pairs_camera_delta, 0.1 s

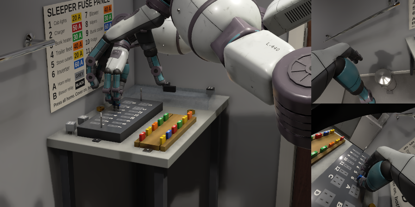R -129 -17 1711, -4 98 21, -34 19 -92, 3, tips 22 49 152, 32 72 154, 8 71 153. L -62 -56 1153, 0 95 31, 100 -1 0, 119, tips 21 13 152, 30 -130 154, 6 -130 154. Base. Camera 1408, -1 -95 -31

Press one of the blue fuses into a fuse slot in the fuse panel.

R: position x=+0 y=+6 z=+2 rotation rx=-0.4 ry=-0.1 rz=-0.2 grip=-3 thumb thumb_x=+1 thumb_y=+20 thumb_z=-8 index index_x=-1 index_y=-10 index_z=-4 middle middle_x=-1 middle_y=-10 middle_z=-4 | L: position x=+0 y=+0 z=+0 | base forward=+0 left=+0 turn_left=+0.0
